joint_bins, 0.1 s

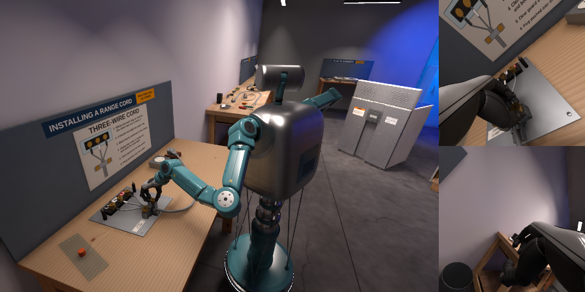R joints 43 109 -93 122 -71 -45 164, 376 -499 132, 65 2 -76, 76 -16 64, 18, tips 17 23 106, 17 70 108, 6 44 75. L joints -38 40 48 122 37 -70 34, 274 570 61, 0 0 -100, -76 -65 0, 15, tips 17 -33 124, 24 -63 126, 5 -63 124. Torso joints 347. Base. Camera -473 868 723, 65 -61 -45, -67 -74 4

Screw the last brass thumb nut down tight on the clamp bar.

128 128 128 128 128 128 128 49 128 128 128 128 128 128 128 128 128 122 131 132 123 145 138 106 1 128 127 127 128 128 128 128 128 128 128 128 128 128
